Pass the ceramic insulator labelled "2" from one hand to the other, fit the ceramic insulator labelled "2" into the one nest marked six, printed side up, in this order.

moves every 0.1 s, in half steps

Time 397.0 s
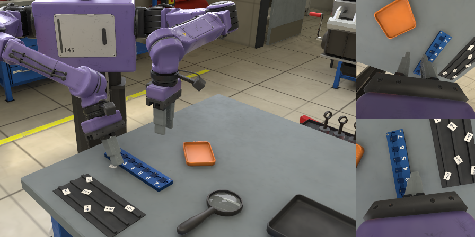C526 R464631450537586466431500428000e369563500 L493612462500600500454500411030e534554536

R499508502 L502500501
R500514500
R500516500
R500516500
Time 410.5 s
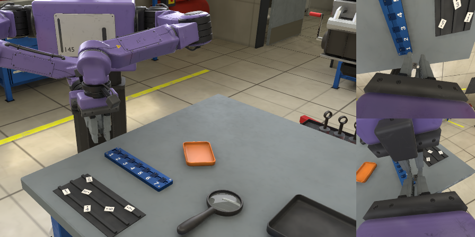C526 R448618469538549422410500456014e348566500 L451621463501600498410500456021e513559520

L496500505
hold
hold
hold
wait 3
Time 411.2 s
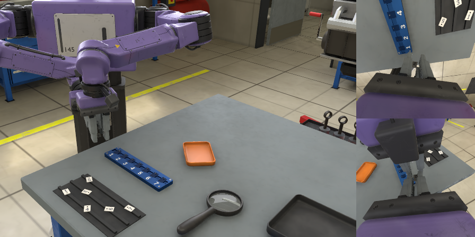C526 R448618469538549422410500456014e348566500 L450621464501600498410500456021e513559520

L498498499500500500497
hold
L500498500500500500497
L500500500
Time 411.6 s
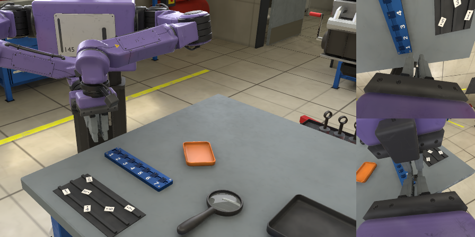C526 R448618469538549422410500456014e348566500 L450621464501600498410500456015e513559519

L500500500500500500497
hold
L500500500500500500497
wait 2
R500498500500500500510
R500498500500500500508
hold
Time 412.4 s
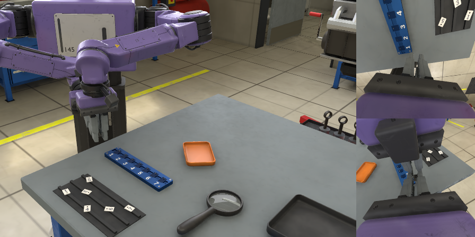C526 R448618469538549422410500456014e348566500 L450621464501600498410500456013e513559519

hold
hold
R500500500
R498500506 L505500497500504500500
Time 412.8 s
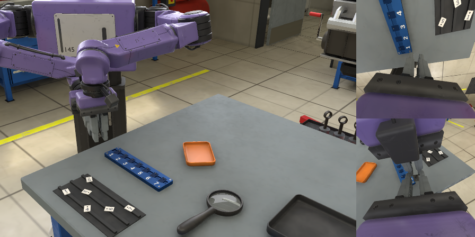C526 R448618469538549422410500456022e348566500 L450621464501600498410500456013e513559519

R493500515 L513500488500510500500
R487494528 L526502475499524502500
R481488541 L541504464499540502500
R479480550 L556506456499556502500
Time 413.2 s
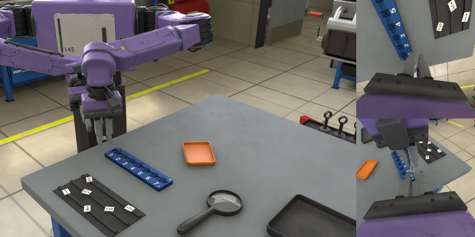C526 R446617473538549422410500456022e347565500 L455622459500600498404500471013e514560520

R477474552 L568508448499568502500e516538503
R481474544 L575510446497578500500e516538506
R484478534 L578514445497582500500e512542502
R489486522 L578516445496584499500e509538502
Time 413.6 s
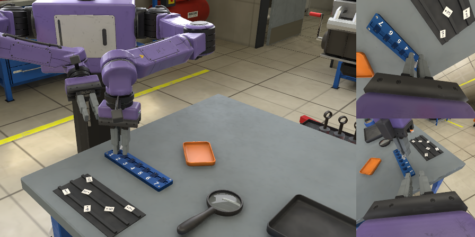C526 R442613481538549422410500456022e344561501 L468624450499600497401499516013e516567520

R493488515 L578518445497584500500
L573522452497578500500
L563526457497570500500
L550526466496556499500
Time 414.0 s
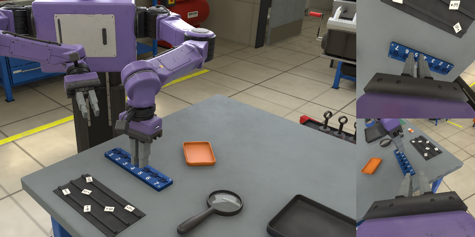C526 R442612482538549422410500456022e344560501 L480627442497600497418499557013e516572520

L536528476496542499500
L523524485497526500500
L512520492497514500500
L504514495
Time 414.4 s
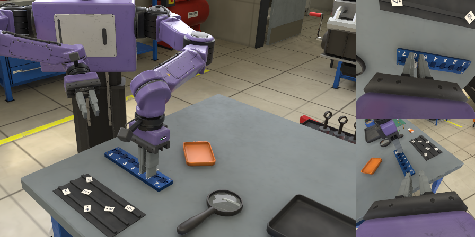C526 R442612482538549422410500456022e344560501 L484631440497600496428500569013e515575520

hold
L500502500500500500500
hold
hold
L500500500
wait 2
L500502500
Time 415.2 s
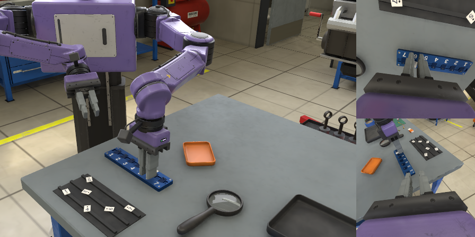C526 R442612482538549422410500456022e344560501 L484632439497600496428500569013e515575520

L502504501
L502506501
L502506501
L500508500
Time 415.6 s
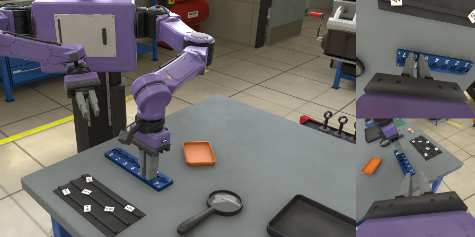C526 R442612482538549422410500456022e344560501 L484633440497600496428500569013e516575520

L500508500
hold
L500504500
L500504500
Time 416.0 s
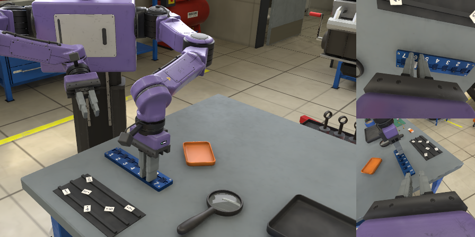C526 R442612482538549422410500456022e344560501 L484634439497600496428500569013e515576520

hold
hold
hold
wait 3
L500500500500500500509
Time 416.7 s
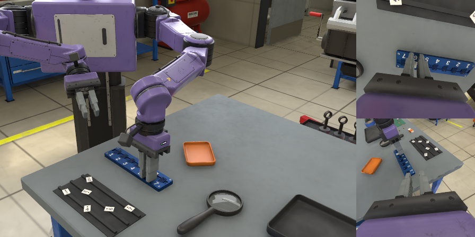C526 R442612482538549422410500456022e344560501 L484634439497600496428500569013e515576520

hold
hold
Le498506499
hold
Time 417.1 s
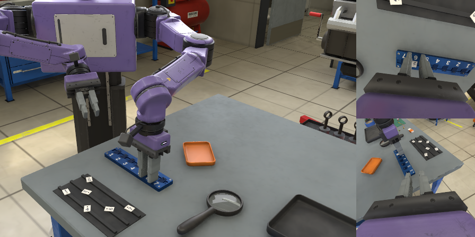C526 R442612482538549422410500456022e344560501 L484634439496600496428500569022e515576520

L499492502
L500480500
L500458500
L500438500500500500518
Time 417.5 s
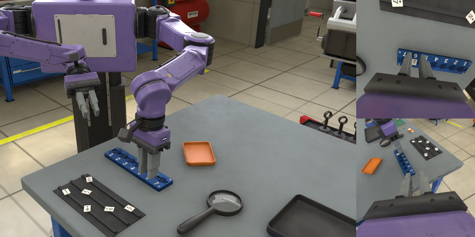C526 R442612482538549422410500456022e344560501 L484630439496600496428500569022e516575520

L500422500
L500416500e498466499
L500424500e497472500
L499442502
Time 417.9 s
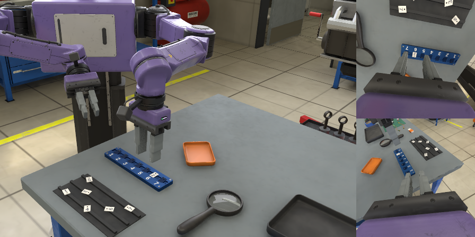C526 R442612482538549422410500456022e344560501 L484617439496600496428500569040e516569520

L500462500
L500480500
L500490500
hold
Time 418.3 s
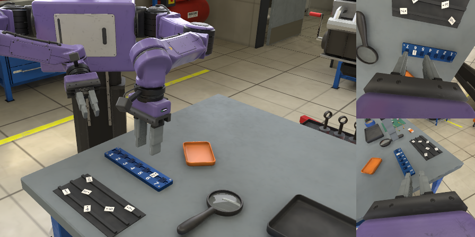C526 R442612482538549422410500456022e344560501 L484613439496600496428500569040e515567520

hold
hold
hold
hold
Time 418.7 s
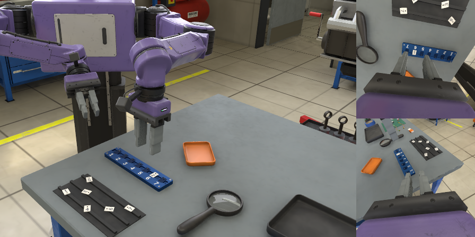C526 R442612482538549422410500456022e344560501 L484613439496600496428500569040e515567520

hold
hold
hold
hold
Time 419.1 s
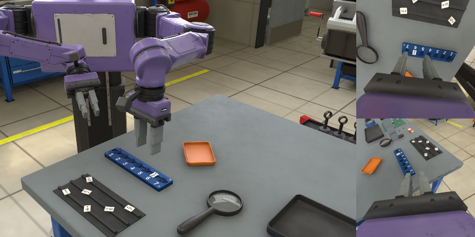C526 R442612482538549422410500456022e344560501 L484613439496600496428500569040e515567520

done
